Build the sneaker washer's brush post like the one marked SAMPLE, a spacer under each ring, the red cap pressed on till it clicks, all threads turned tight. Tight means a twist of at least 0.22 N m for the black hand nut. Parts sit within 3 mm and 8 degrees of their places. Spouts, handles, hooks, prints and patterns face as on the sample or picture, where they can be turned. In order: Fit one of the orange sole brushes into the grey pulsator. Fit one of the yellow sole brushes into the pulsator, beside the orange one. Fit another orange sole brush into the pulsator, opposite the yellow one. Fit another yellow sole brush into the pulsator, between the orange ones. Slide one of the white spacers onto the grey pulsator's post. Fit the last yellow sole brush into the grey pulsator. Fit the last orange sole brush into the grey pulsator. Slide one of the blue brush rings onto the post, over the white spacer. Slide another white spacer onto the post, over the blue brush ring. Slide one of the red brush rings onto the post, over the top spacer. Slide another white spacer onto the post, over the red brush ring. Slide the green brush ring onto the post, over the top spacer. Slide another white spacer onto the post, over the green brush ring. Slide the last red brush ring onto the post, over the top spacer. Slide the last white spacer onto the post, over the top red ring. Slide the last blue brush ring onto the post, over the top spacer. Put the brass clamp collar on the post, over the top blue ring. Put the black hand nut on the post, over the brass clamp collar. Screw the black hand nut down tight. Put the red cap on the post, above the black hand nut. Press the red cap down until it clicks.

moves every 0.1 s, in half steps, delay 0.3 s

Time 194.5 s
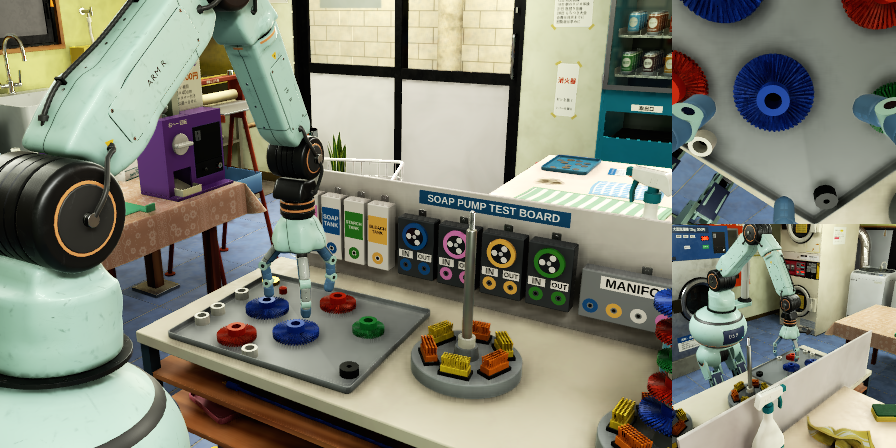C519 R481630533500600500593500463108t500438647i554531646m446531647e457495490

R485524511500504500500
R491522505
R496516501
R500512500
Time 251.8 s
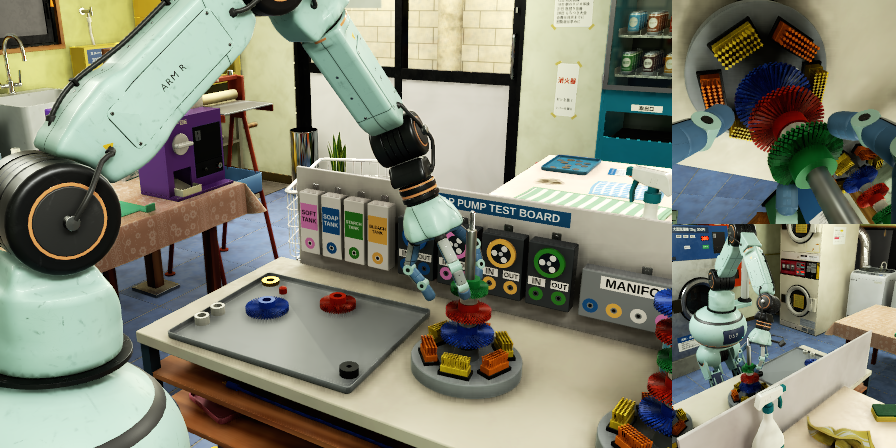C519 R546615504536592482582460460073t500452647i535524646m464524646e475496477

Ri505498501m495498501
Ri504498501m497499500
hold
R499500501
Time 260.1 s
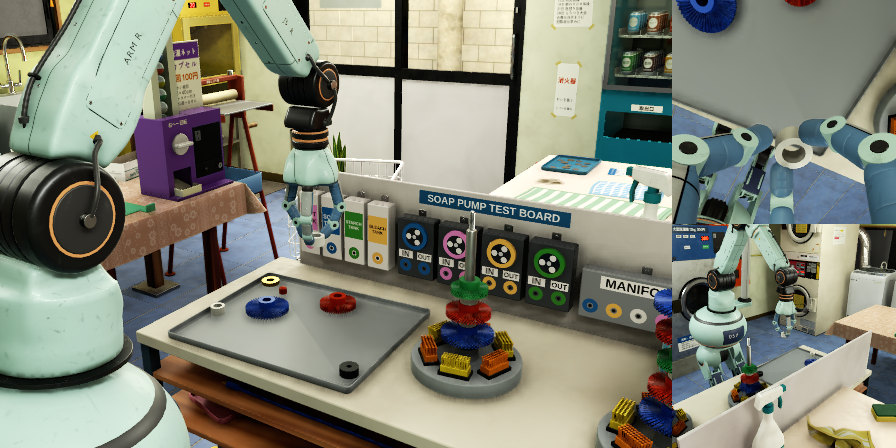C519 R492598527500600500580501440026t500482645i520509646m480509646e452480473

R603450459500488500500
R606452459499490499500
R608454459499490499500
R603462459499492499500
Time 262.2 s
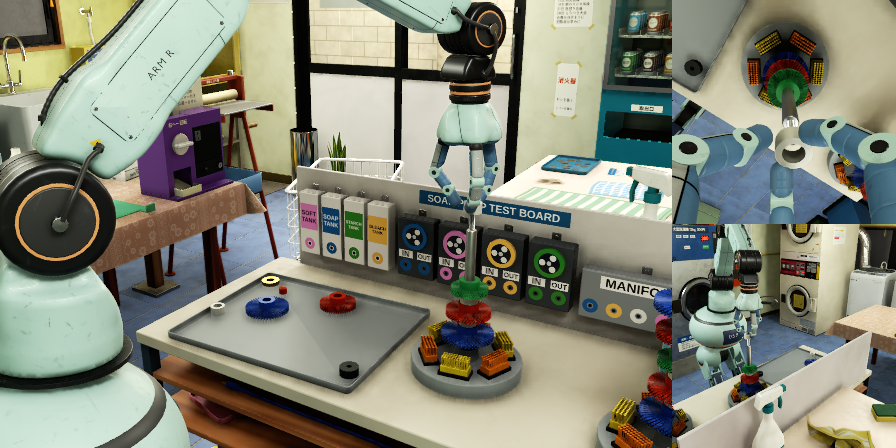C519 R549580503503600498590497456026t500482645i520509646m480509646e475488464

R500514500
R500520500499500499500
R499524501496500493500
R497530500492500483500
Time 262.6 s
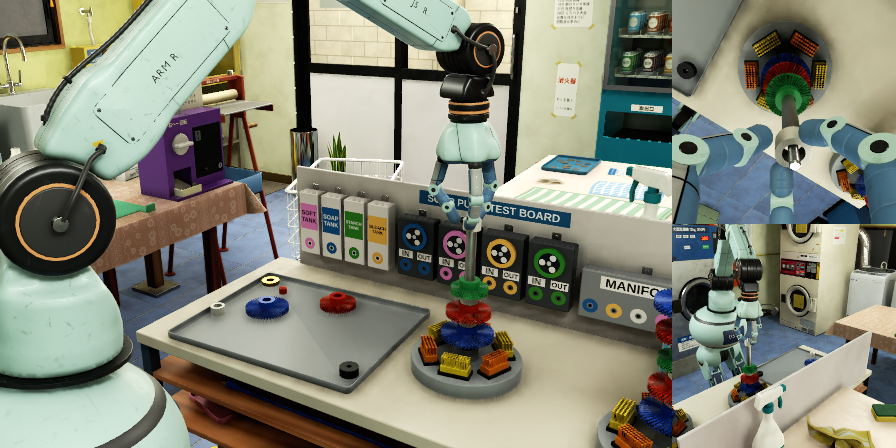C519 R549586503503600498590496456026t500482645i520509646m480509646e477490465

R497534500490500477500
R496536501486500472500
R496536501483500469500
R496534501485500468500
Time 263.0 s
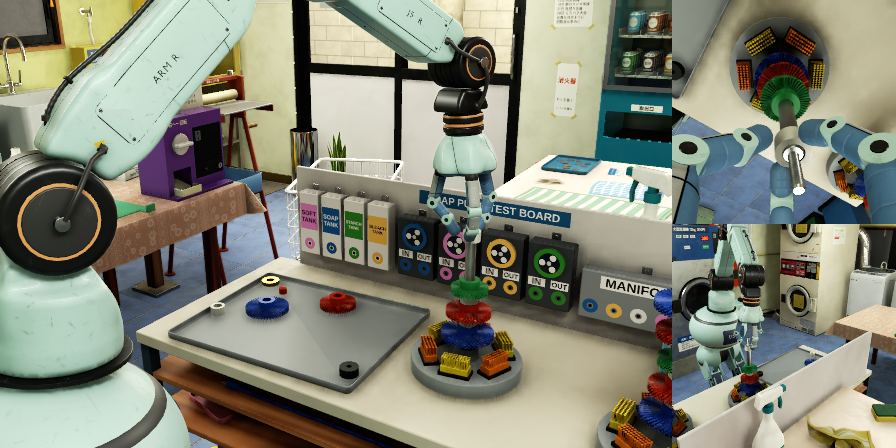C519 R549592502509599494589489456025t500482645i520509646m480509646e476490466

R496534501485500468500
R496532501487500474500
R497530500491500481500
R500528500495500488500
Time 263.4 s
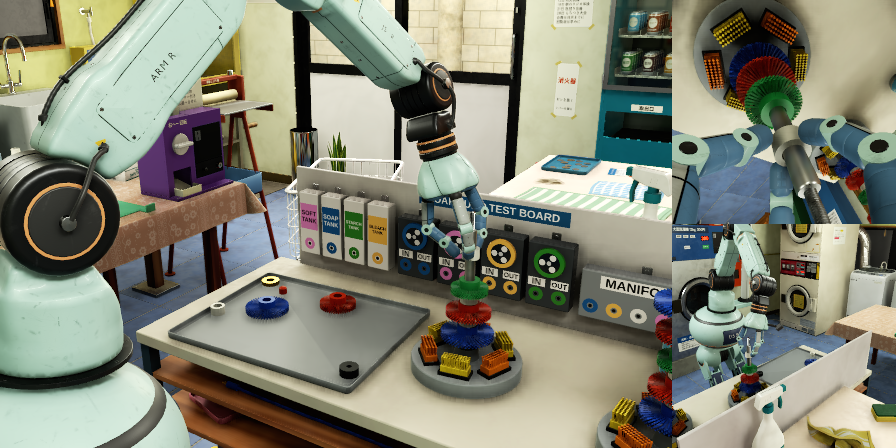C519 R549599503531594483584465458025t500482645i520509646m480509646e472490471

R499526501
R497516500t500497500i497501499m502501499
Rt500491501i503504500m497504500
Rt500488501i506506500m493506500
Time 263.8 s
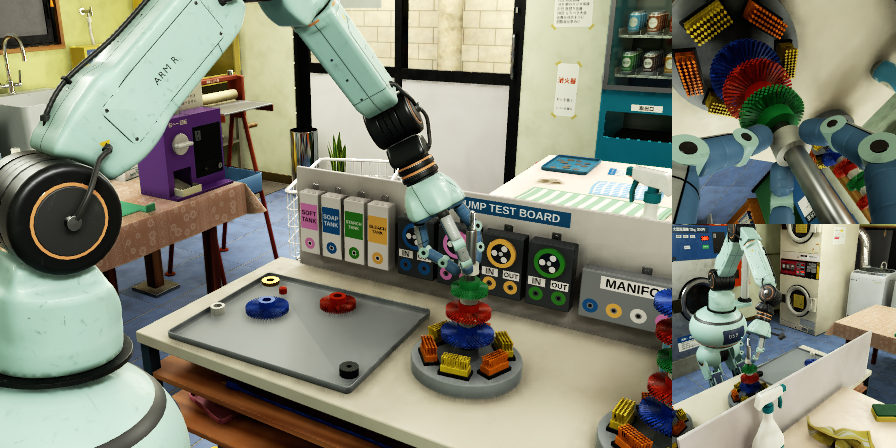C519 R549606503544587477578450462025t500482645i520509646m481509646e471493476

Rt500490501i506505500m493505501
hold
hold
hold
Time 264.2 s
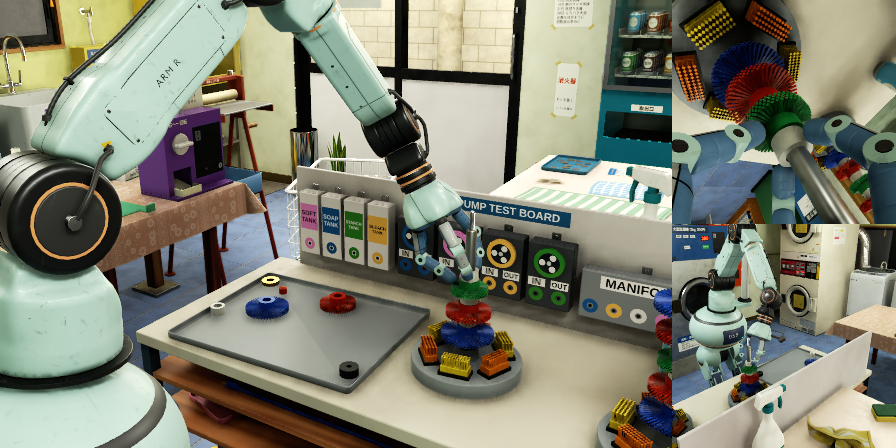C519 R548608503544587477578450462036t500474646i523513646m478513646e472494476

hold
hold
R499498501
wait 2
R499500501
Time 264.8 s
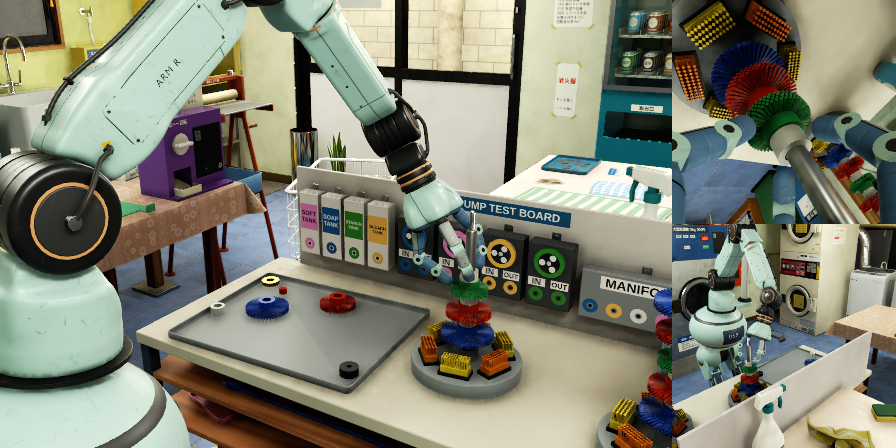C519 R549608503544587477578450462047t500468647i527516646m473515647e472494476

hold
hold
hold
R497480500
R493464504m501500500
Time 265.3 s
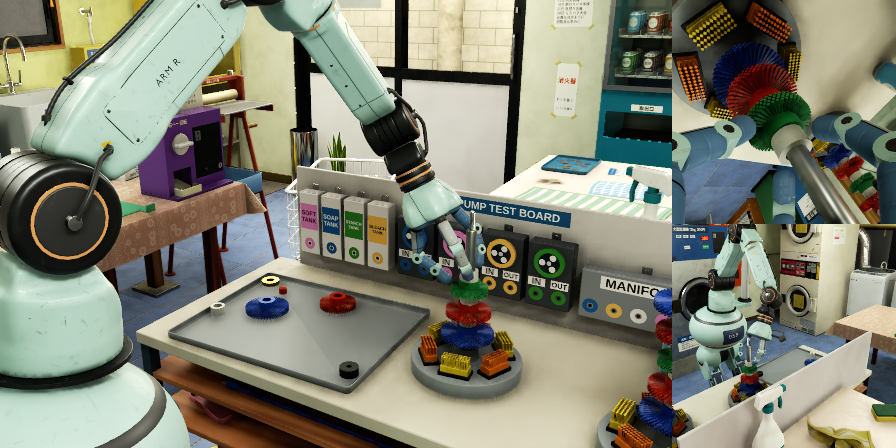C519 R548608503544587477578450462047t500468647i527516646m473515647e472493477

R477474516t500504499i495497499m506497498
R463492531500500503500t500503500i498499500m502499500
R452508546503500506500t500505499i494497498m506496498
R446520559504500510500t500499500i501500500m499500500
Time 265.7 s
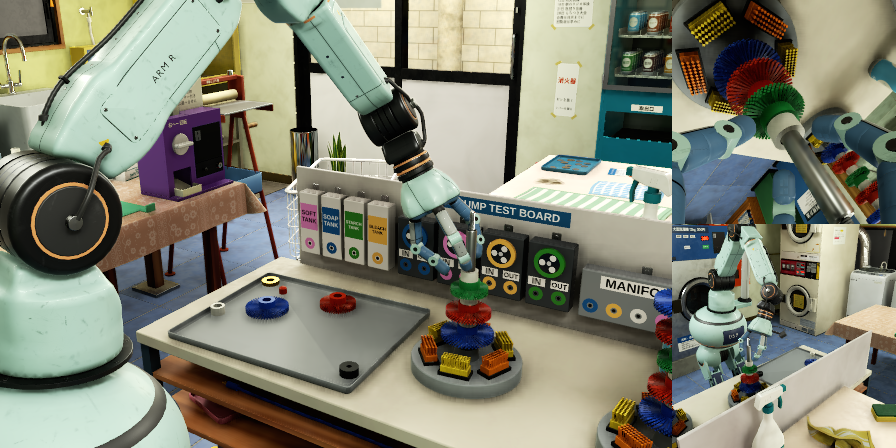C519 R547604503544587477578450462047t500468647i527516646m473515647e470491475

R438532572508500515500t500499501i501501501m498501501
R433538581510500520500m497502501
R430544587512498522500
R432546588513498523500
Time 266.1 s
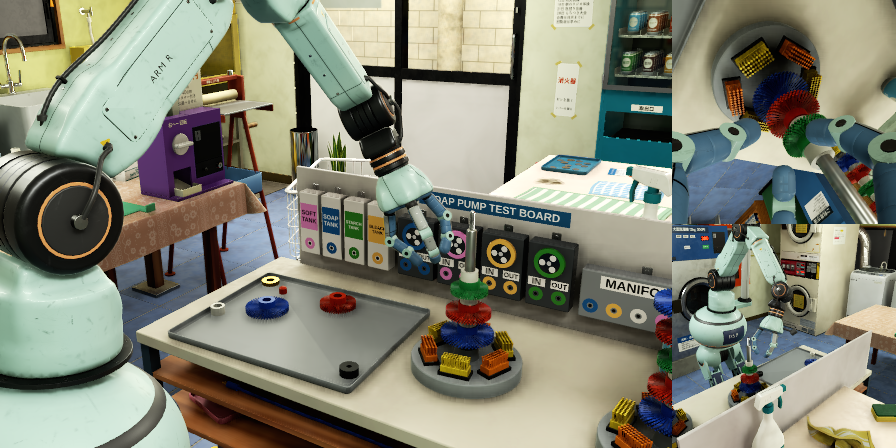C519 R536606515539589479580455460039t500472646i524514646m477513646e466492479

R433548590513498526500
R434548589513500526500
R434550589514500525500
R436552590513500523500
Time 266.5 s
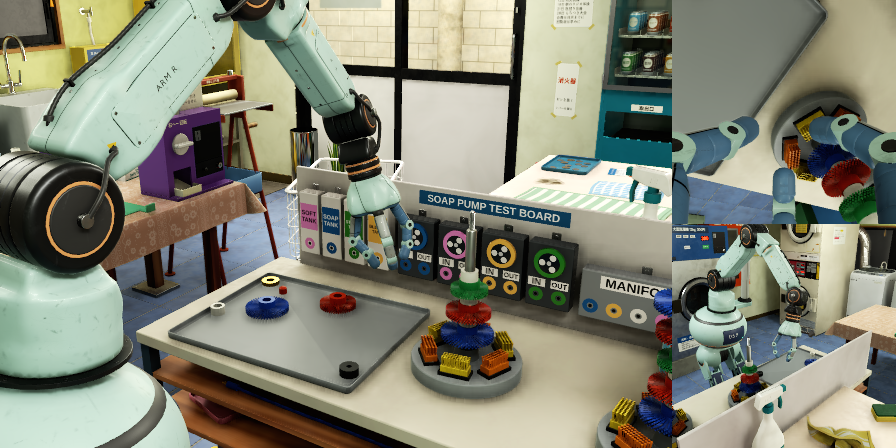C519 R520615535524596487586472458042t500471647i525515647m475514646e465498488

R440554583512500519500
R447556572510500518500
R466552546508498512500
R488544519505500506500
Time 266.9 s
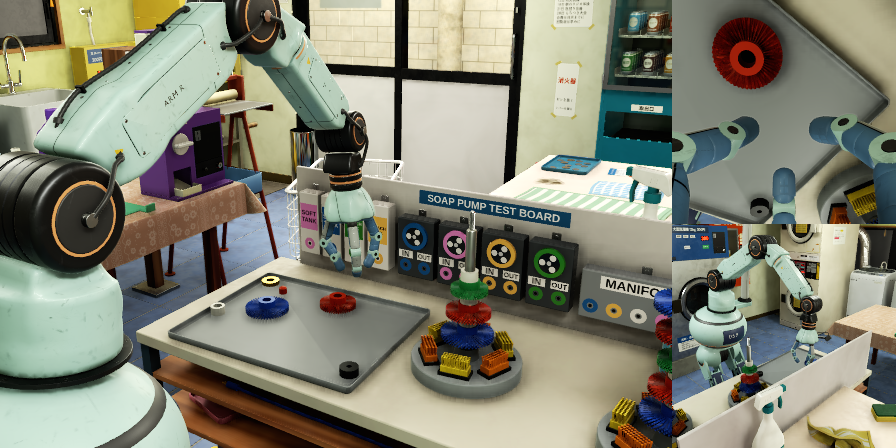C519 R505627555507600495590491456042t500471647i525515647m475515646e464509497

R497526506
R501510501
hold
hold
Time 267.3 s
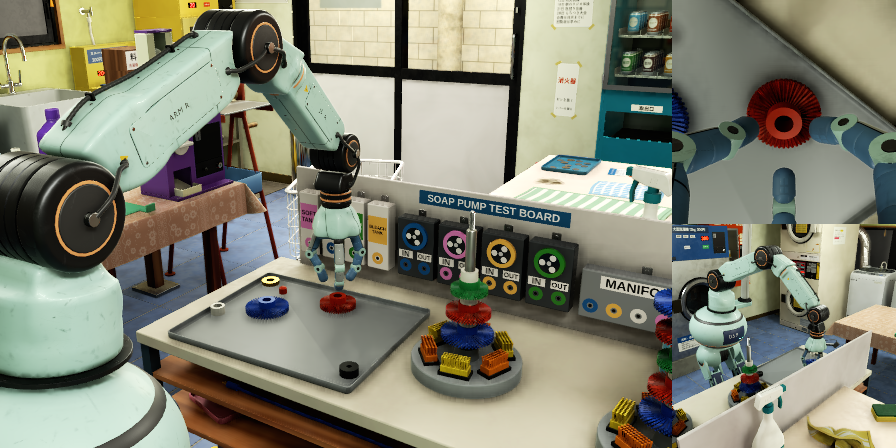C519 R499637563500600500590500456042t500471647i525515647m475515646e464520503

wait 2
R500518500
R500538500
R500540500
R500526500
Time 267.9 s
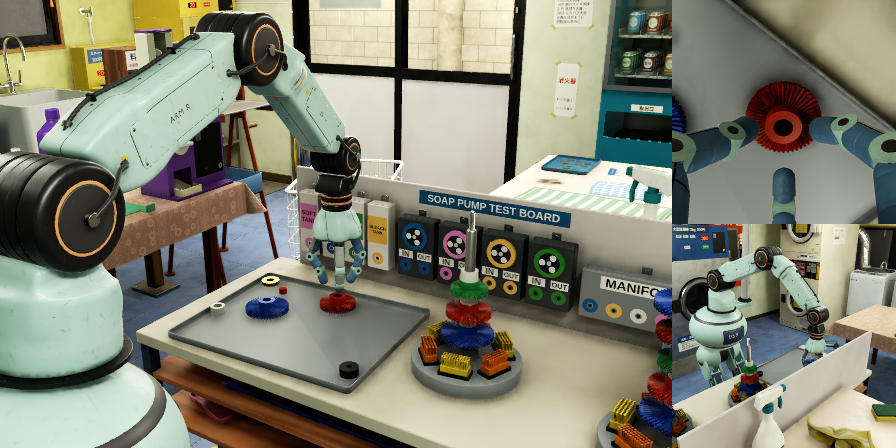C519 R499637563500600500590500456042t500471647i525515647m475515646e464521504

R500514500
hold
hold
hold
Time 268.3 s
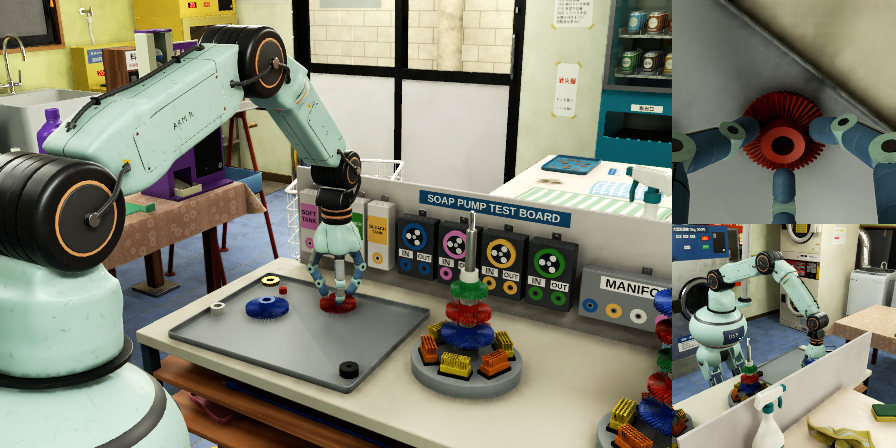C519 R499645563500600500590500456042t500471647i525515647m475515646e465526505

hold
Rt500512500i490494500m510494500
Rt500504499i496497499m504498499
Rt500504500i496498500m503498500
Rt500503499i498499499m501499499
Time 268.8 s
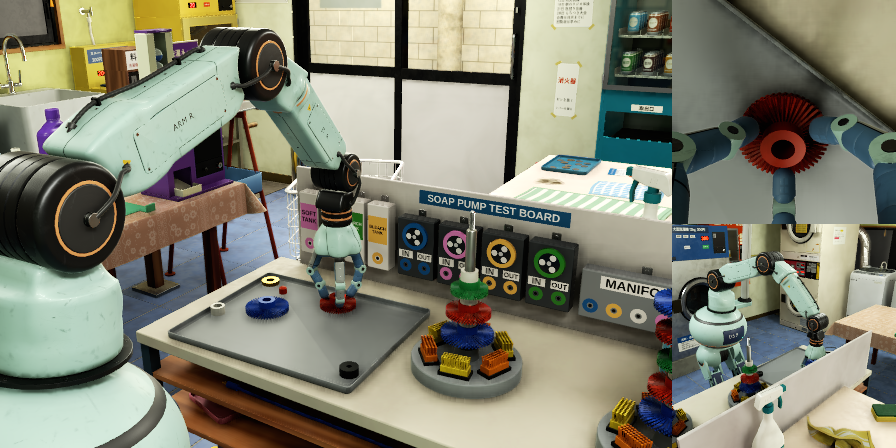C519 R499645563500600500590500456042t500471647i525515647m475515646e465526505

Rt500507498i494496498m506496498
Rt500508497i490494496m510495496
R500492500
R500478500
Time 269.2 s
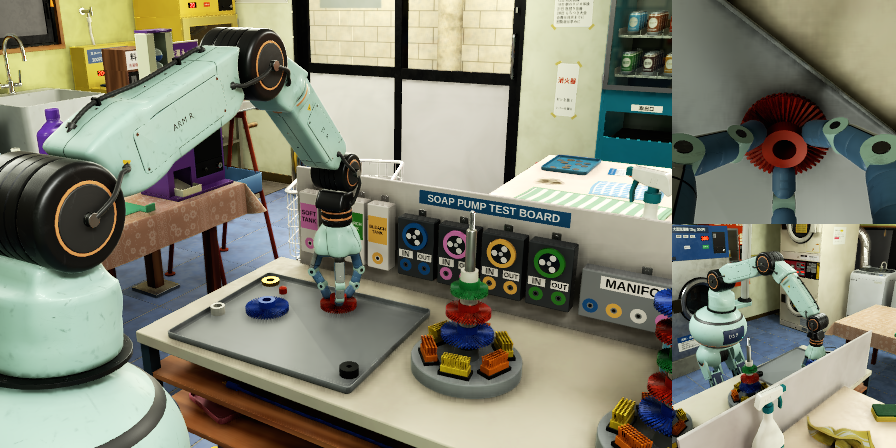C519 R499645563500600500590500456031t500477647i520512647m479512646e465526505

R501460499m508495497
R502442496
R511424488
R524412470
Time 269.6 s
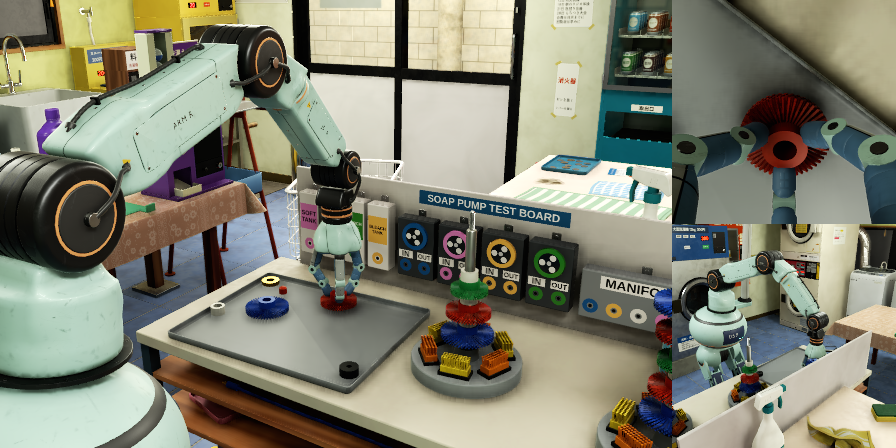C519 R499643563500600500590500456028t500479646i519511646m481511646e465525505

R541408453
R550414442
R556418436
R556422434
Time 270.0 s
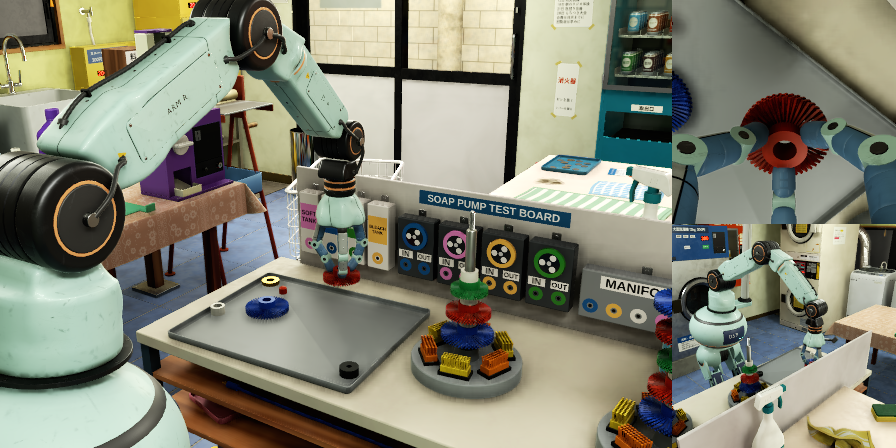C519 R502627560500600500590500456027t500479646i519511646m481511646e464513499

R557422435
R557422435
R559422434
R557426435
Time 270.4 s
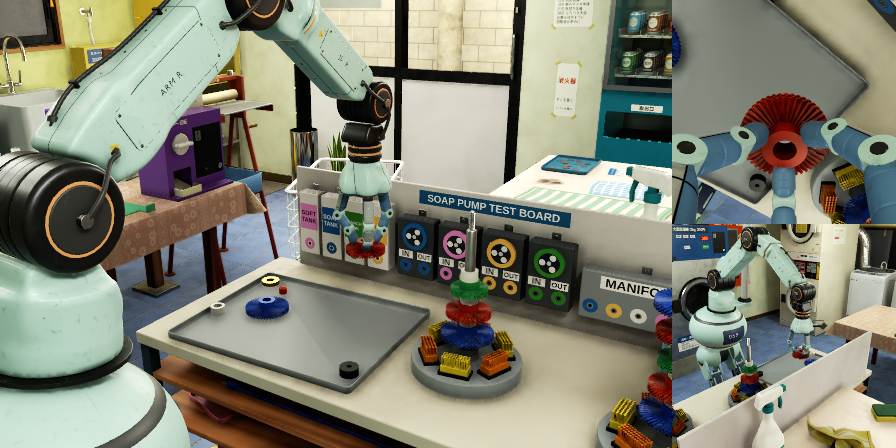C519 R514608546500600501590500456027t500479646i519511646m481511646e467500488

R559426434
R560428430
R562434428
R565440428
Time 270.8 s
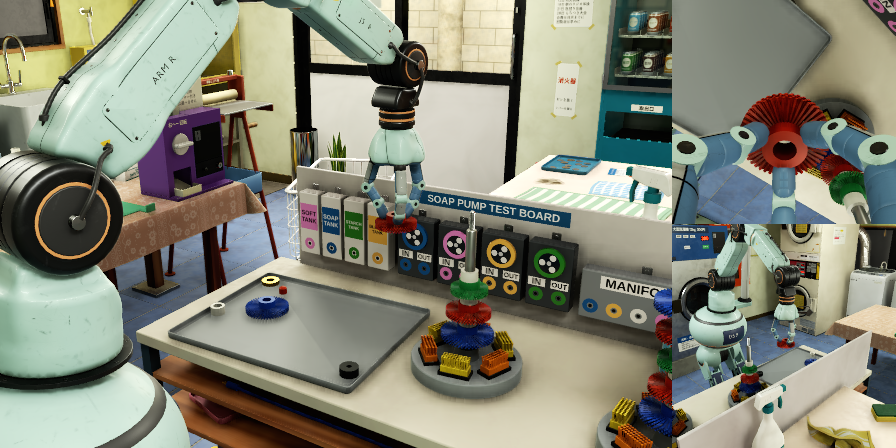C519 R526591531500600500590500456027t500479646i519511646m481511646e468491477

R562454431
R559468434
R548486446
R535500461
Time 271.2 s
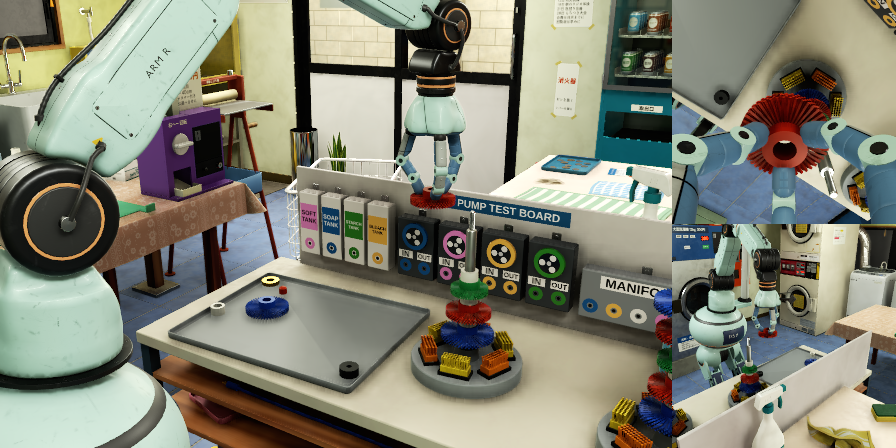C519 R540577515500600500590500456027t500479646i519511646m481511646e471487468

R520506477
R508504490500502500500
hold
hold
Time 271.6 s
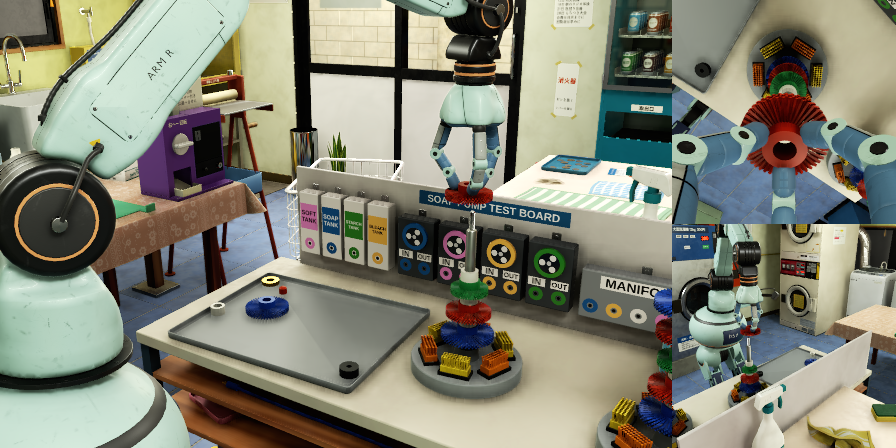C519 R550572503500600500590500456027t500479646i519511646m481511646e476488463

R499520501
R499540501
R499544501
R499538501
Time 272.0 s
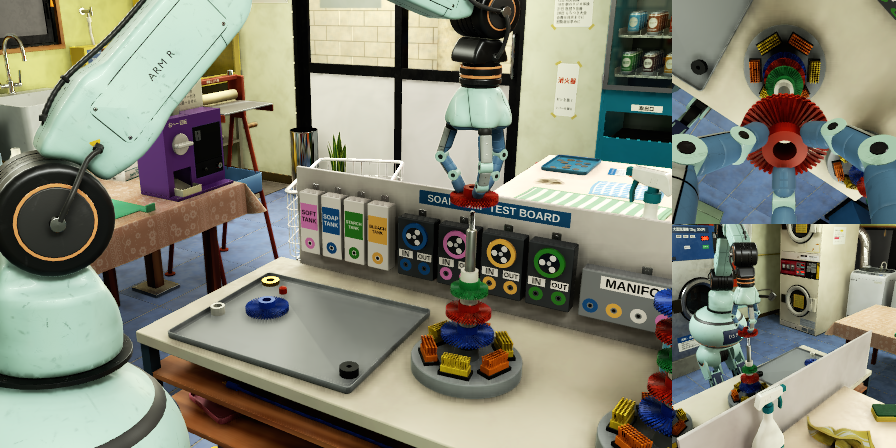C519 R551573502500600500590500456027t500479646i519511646m481511646e476488463

R500522500
R500508500
hold
hold
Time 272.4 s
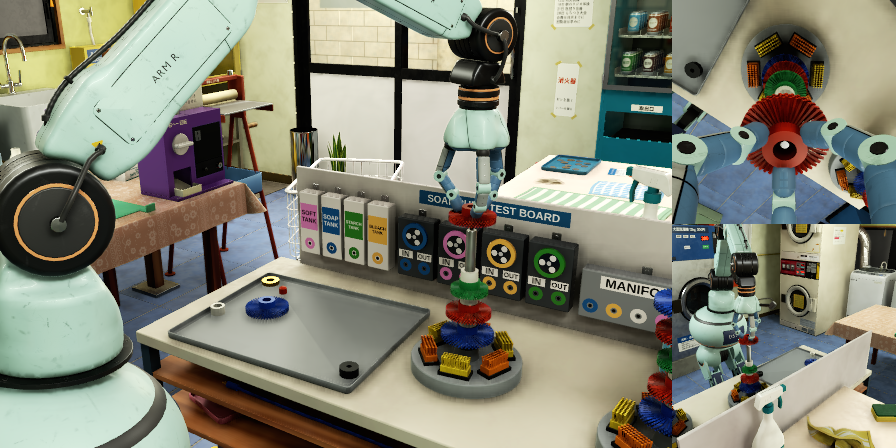C519 R551582502500600500590500456027t500479646i519511646m481511646e478490464

R500506500
R500512500
R500514500
R500516500
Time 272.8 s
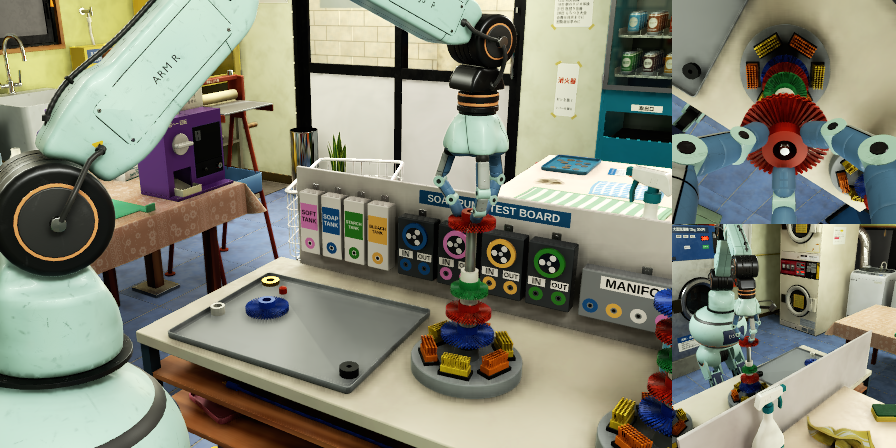C519 R551583502500600500590500456027t500479646i519511646m481511646e478491464

R500526500
R500538500
R500552500
R500560500i491496496m509496496
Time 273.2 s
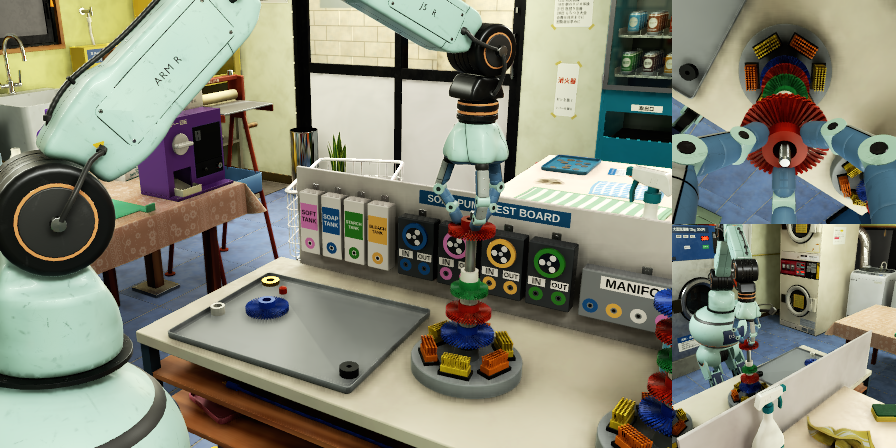C519 R551586502500600500590500456027t500479646i519511646m481511646e479491464

R500550500
R500532500t500505498i493497497m507497497
R500514500t500502499i498499499m502499499
Rt500499500i501500500m499500500
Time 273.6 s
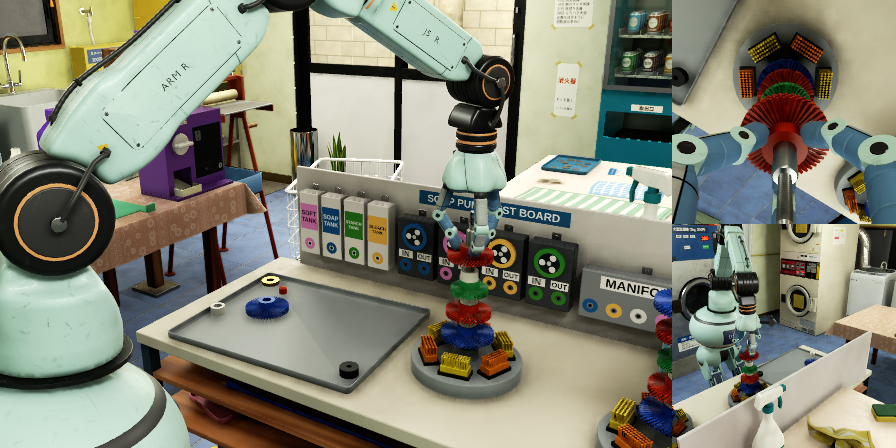C519 R551597502500600500590500456027t500479646i519511646m481511646e481495466

Rt500497500i503501500m497501500
Rt500495500i504502500m496502500
hold
Rt500497500m499501500
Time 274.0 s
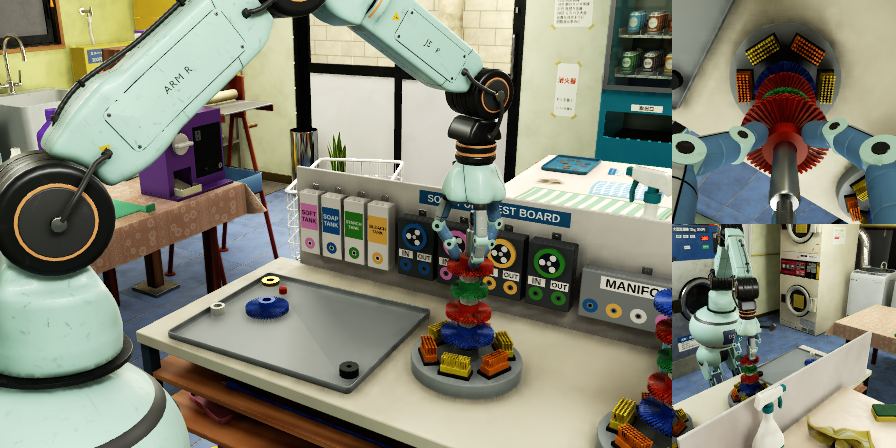C519 R551601502500600500590500456029t500478646i520512647m480512646e483497467

hold
Rt500499500
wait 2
R499480501
R494464503t500499500i501501500m499501500
R480470510
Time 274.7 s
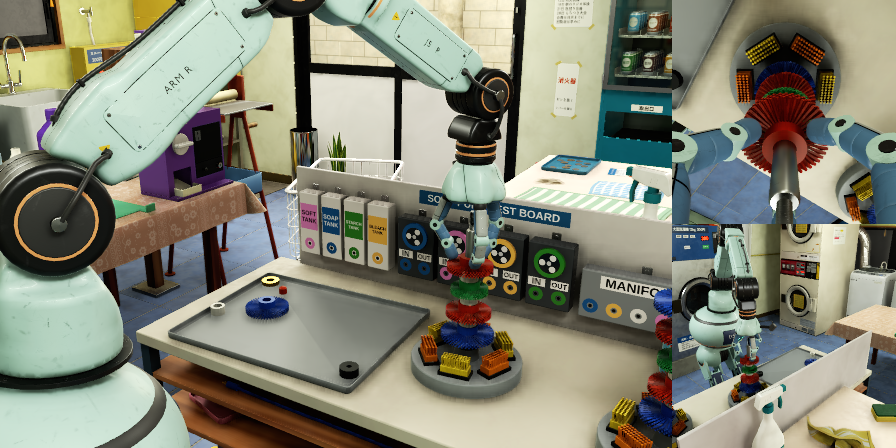C519 R551601502500600500590500456039t500473647i523514647m476514646e483497467

R462488518t500499500
R449502524i501500500
R437508532
R422516538
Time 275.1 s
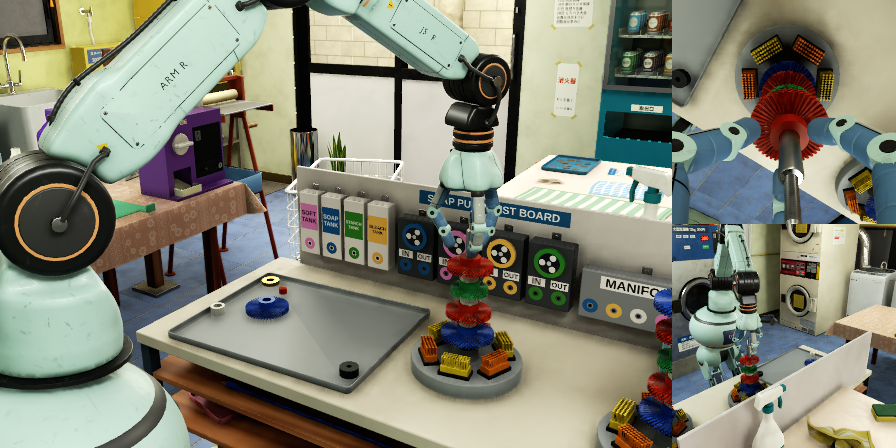C519 R549596503500600500590500456040t500472647i524514647m476514646e480494466

R410524543
R401528549
R397532553
R397534553
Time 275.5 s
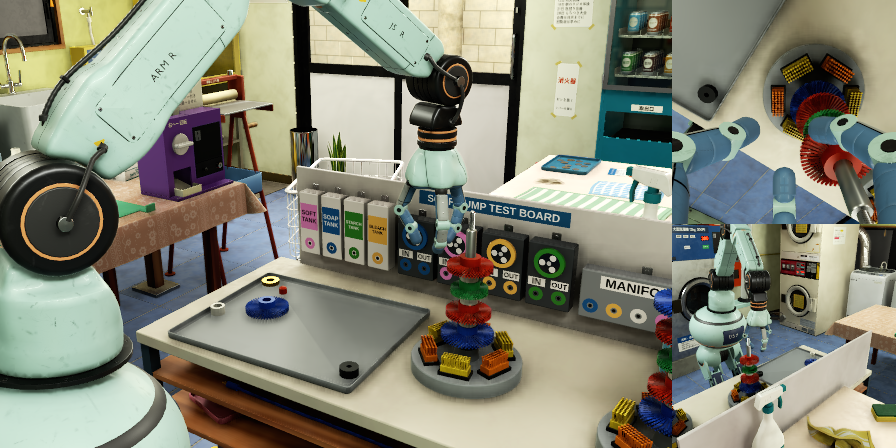C519 R535597510500600500590500456041t500472647i525514647m476514646e473489469

R395534551499498501500
R395536551
R398536551
R397536553
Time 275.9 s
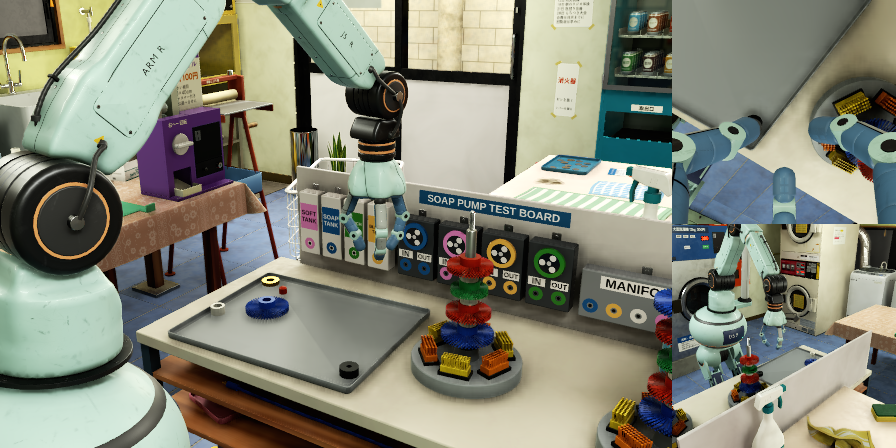C519 R513604522500600500590500456041t500472647i525514647m475514646e464486474

R395536551
R395536551
R394538553
R397538553
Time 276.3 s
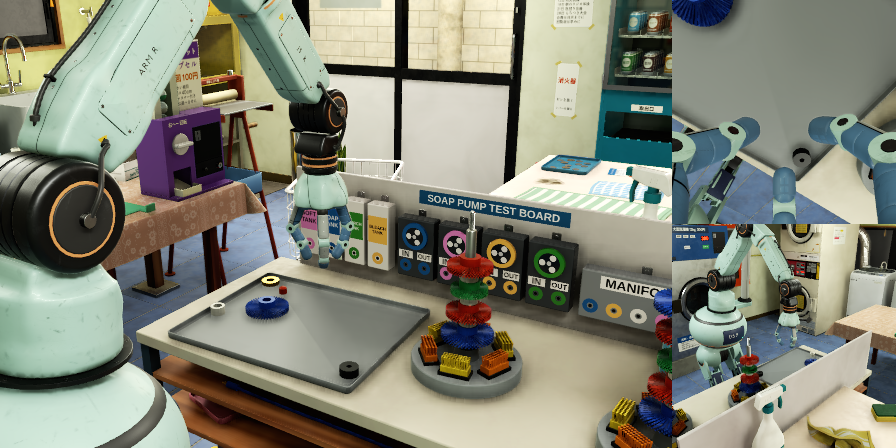C519 R490612534500600499590500456041t500472647i525514647m475514646e456488482

R397536553
R397536553
R397538553
R405542547
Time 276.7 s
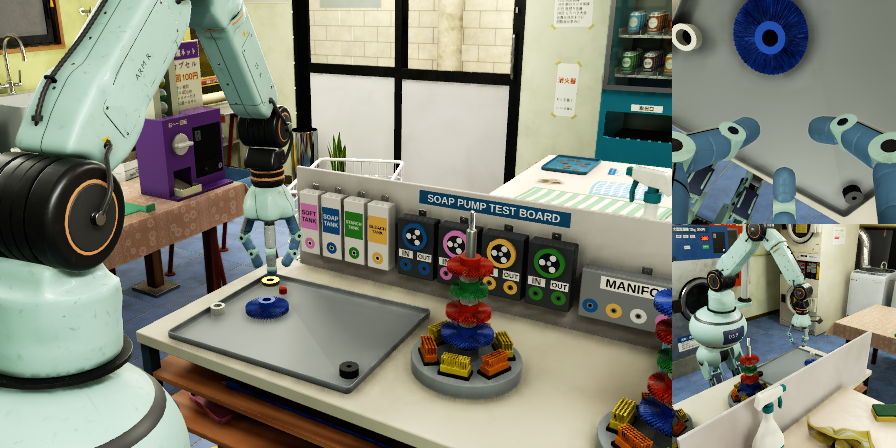C519 R466621545500600499590500456041t500472647i525514647m475514646e447492492

R420546540
R448544526
R478538512
R497522503
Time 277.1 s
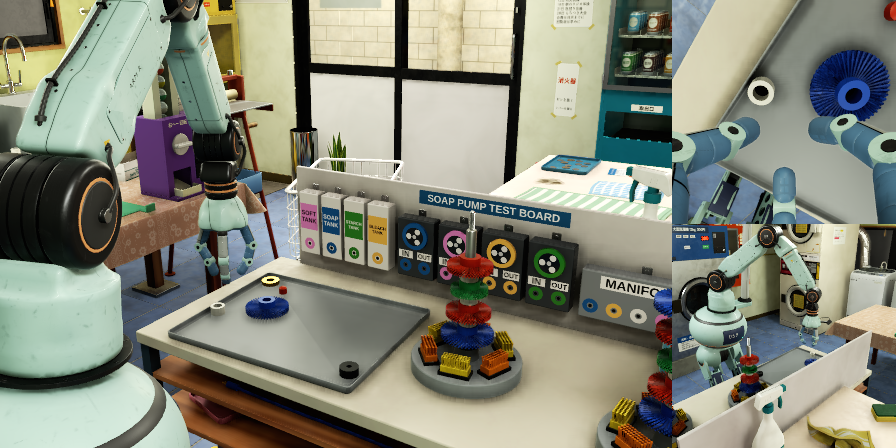C519 R444629557500600499590500456041t500472647i525514647m475514646e437500502

hold
hold
hold
R500518500
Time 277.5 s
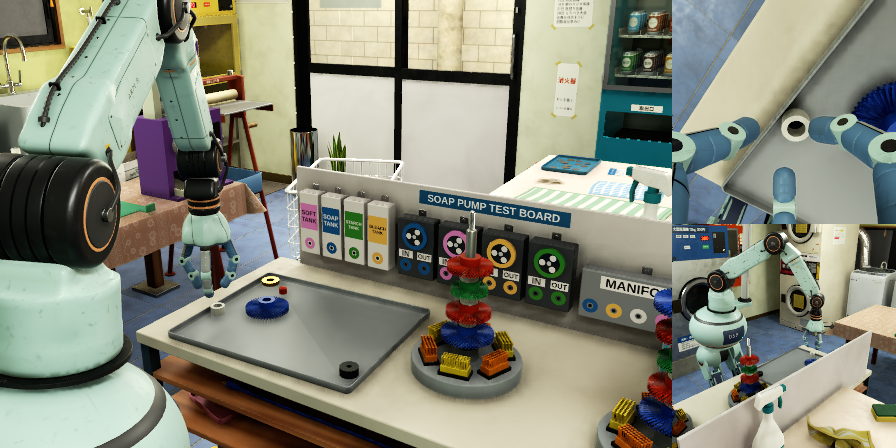C519 R437637561500600499590500456041t500472647i525514647m475514646e433506507

R500534500501500499500
R500536500
R500530500
R500524500
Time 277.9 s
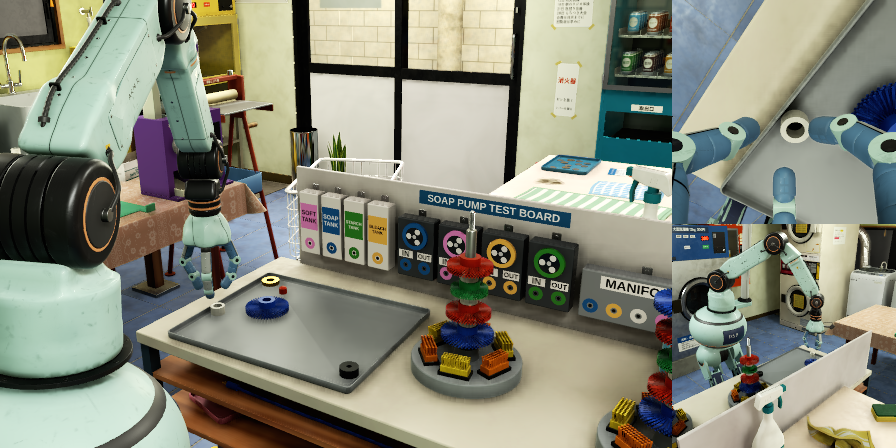C519 R437639561499600500590500456041t500472647i525514647m475514646e434507507

R500518500
R500510500
hold
hold
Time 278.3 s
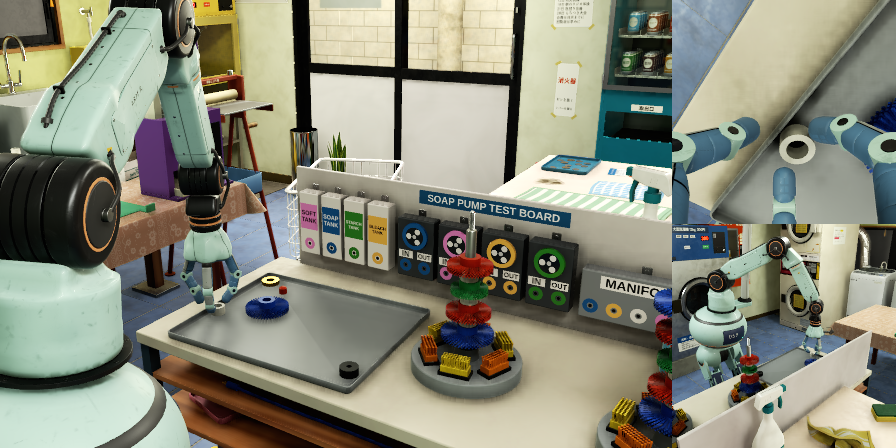C519 R437646560500600500590500456041t500472647i525514647m475514646e434512510

Rt500505500i495497500m504497500
hold
Rt500505500i495497500
Rt500505500i496498500m504498500
Rt500502499i497498499m503499499
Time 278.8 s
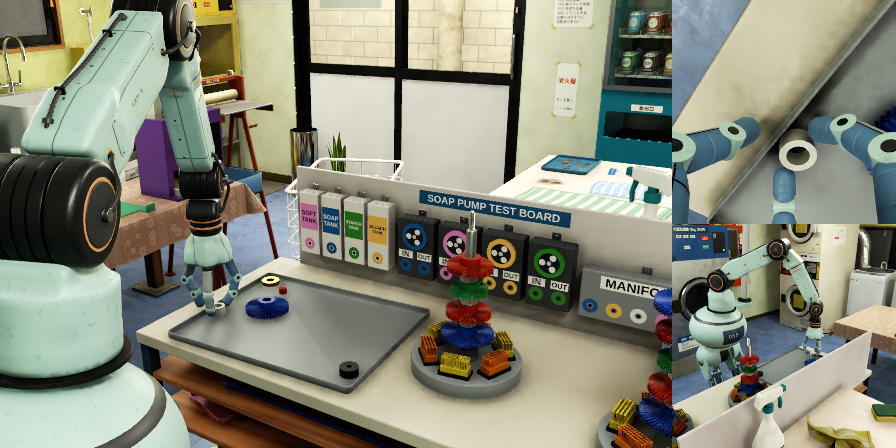C519 R437647560500600500590500456039t500473647i524514647m476514646e434512510

Rt500503499i495497498m505497498
R500498500i495497497
R500484500t500503499i493497497m506497498
R500466500
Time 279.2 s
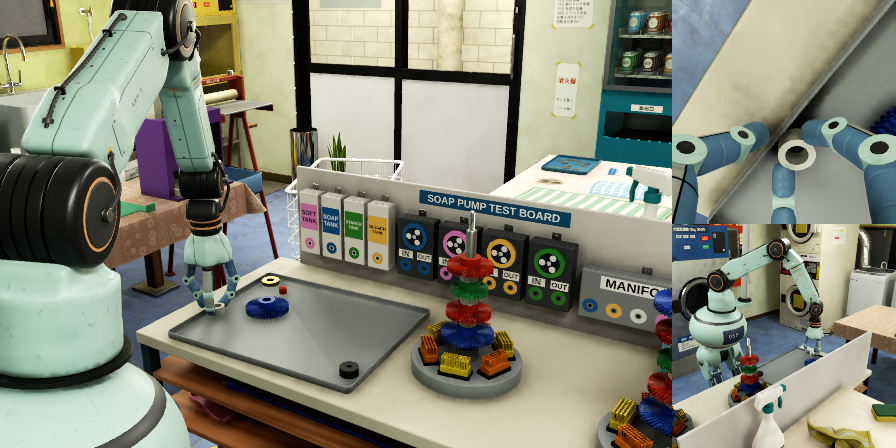C519 R437647560500600500590500456029t500479647i520511647m479512647e434512510

R503444497
R512428492
R541420479
R568422465
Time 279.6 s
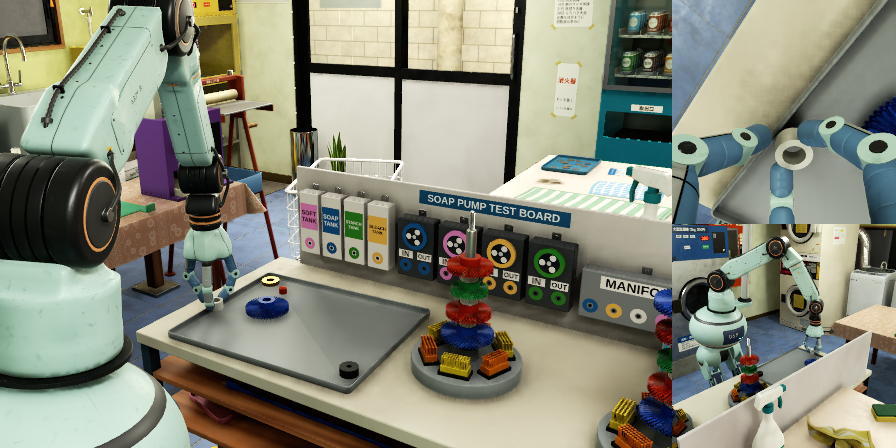C519 R437643561500600501590500456025t500482645i519509646m480509646e434510509

R587432456
R596440451
R597446453
R597446453
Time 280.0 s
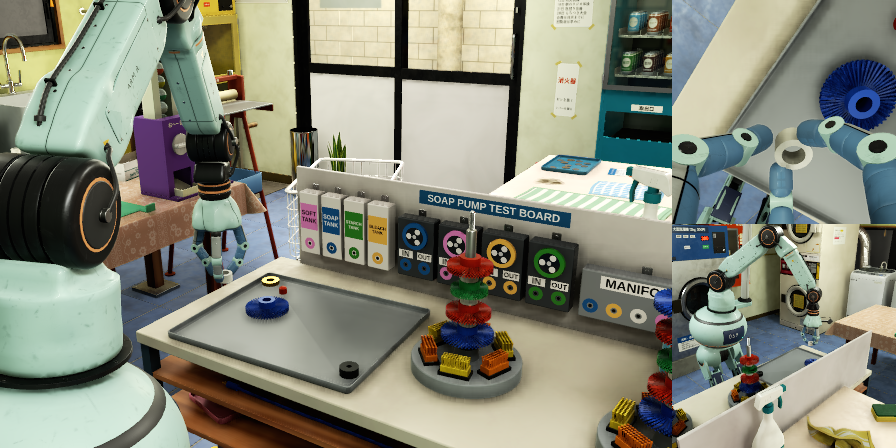C519 R445627556500600501590500457025t500482645i519508646m480509646e437497499

R598446450
R598446450
R597446453
R599444451
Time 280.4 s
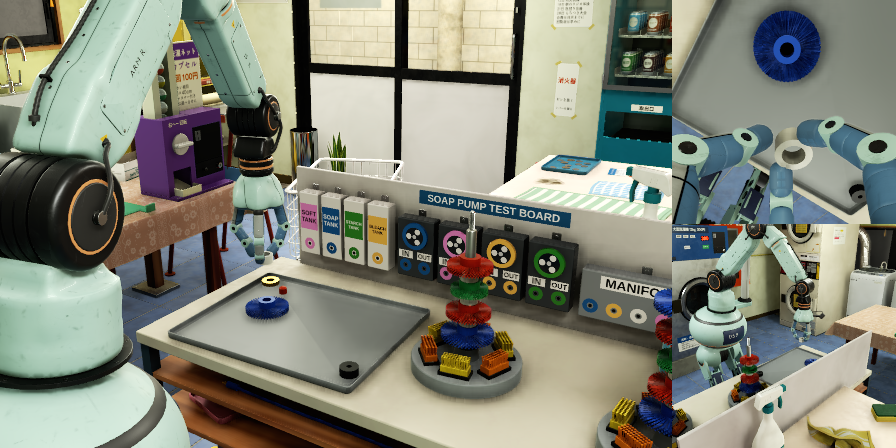C519 R464615547500600501590501456025t500482645i519508646m480509646e446488488

R596444451
R597444453
R599446451
R600448450
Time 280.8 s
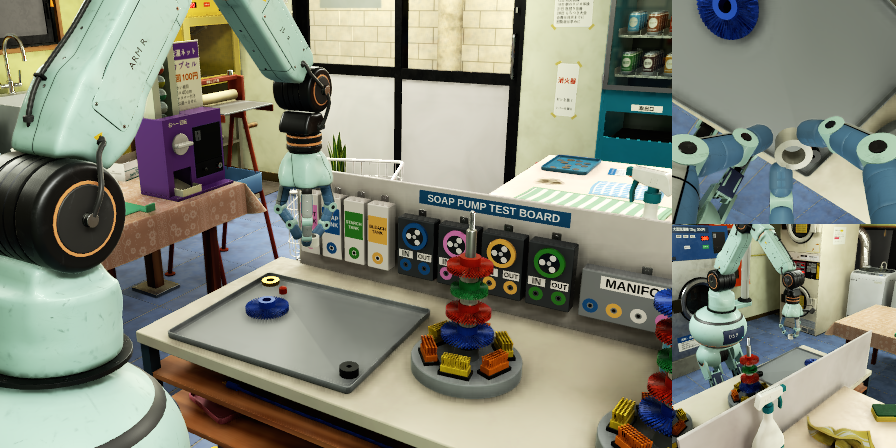C519 R489601534500600501590500456025t500482645i519508646m480509646e452482477

R602448451
R602450451
R600454450
R600458450
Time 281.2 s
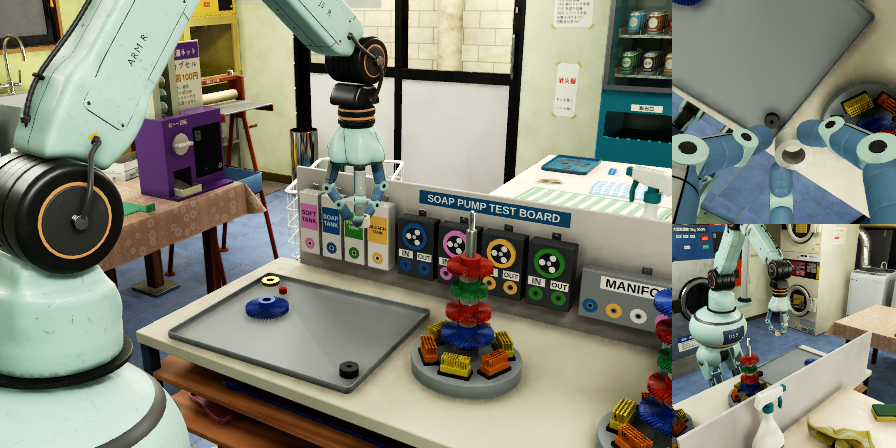C519 R511589523500600501590500457025t500482645i519508646m480509646e458480469

R597464453
R589474458
R565486468
R544494480
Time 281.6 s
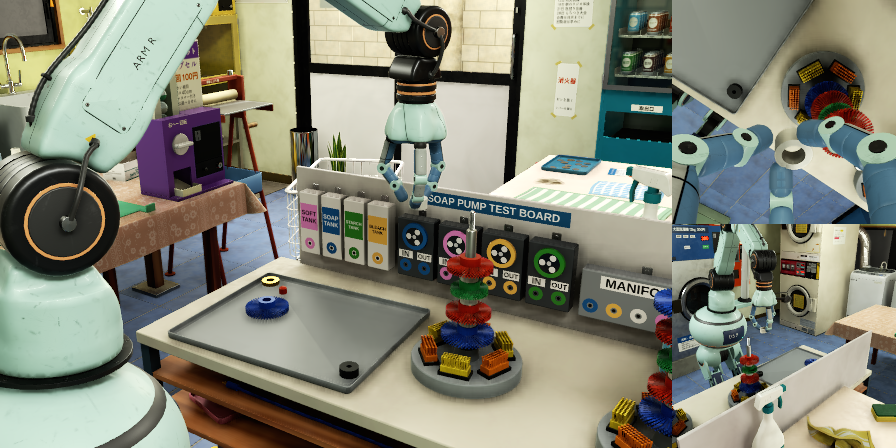C519 R533579511500600500590500456025t500482645i519508646m480509646e466482465

R519500491
R504500499
R500500500500502500500
hold
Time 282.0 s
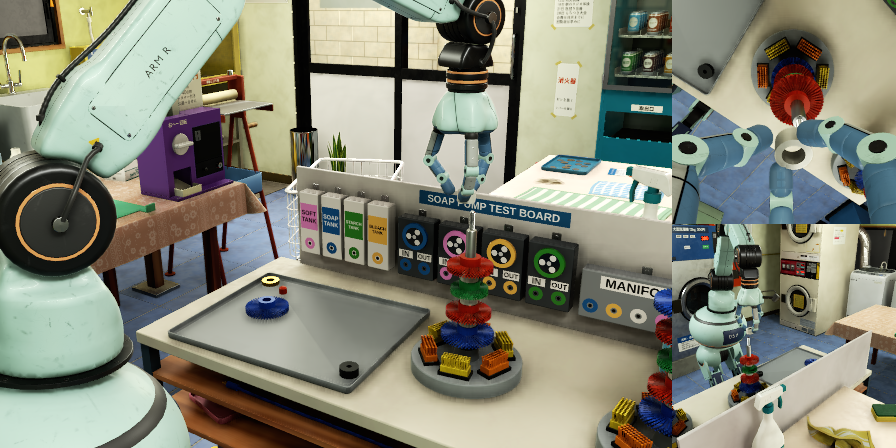C519 R548575503500600500590500456025t500482645i519508646m480509646e474487463

hold
R503512500494500497500
R504526499492500494500
R503538500
